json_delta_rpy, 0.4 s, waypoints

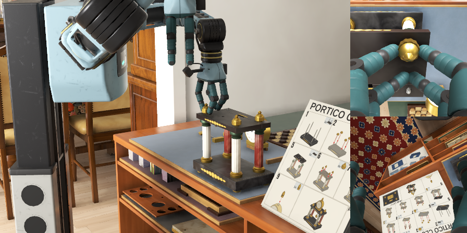R 268 -231 424, 0 0 -100, 0 100 0, 112, tips 19 -66 131, 19 66 131, -19 66 131, -19 -66 131. L 352 173 209, 0 0 -100, -49 87 0, 20, tips 18 18 131, 19 -18 131, -19 -5 127, -19 7 127. Base. Camera 276 -1463 603, -2 97 -25, 100 1 -2

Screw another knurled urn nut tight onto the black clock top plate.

{"right": {"position": {"x": -0.2, "y": 0.0, "z": 0.0}, "index": {"index_x": 0.0, "index_y": -0.1, "index_z": 0.0}, "middle": {"middle_x": 0.0, "middle_y": -0.1, "middle_z": 0.0}}, "left": {"position": {"x": -11.5, "y": 7.9, "z": 0.0}, "rotation": {"roll": 0.0, "pitch": 0.0, "yaw": 43.7}, "grip": 0.31, "thumb": {"thumb_x": 0.0, "thumb_y": 6.7, "thumb_z": 0.1}, "index": {"index_x": 0.0, "index_y": -6.8, "index_z": 0.1}, "middle": {"middle_x": 0.0, "middle_y": -14.8, "middle_z": 2.6}, "ring": {"ring_x": 0.0, "ring_y": 13.2, "ring_z": 2.6}}}
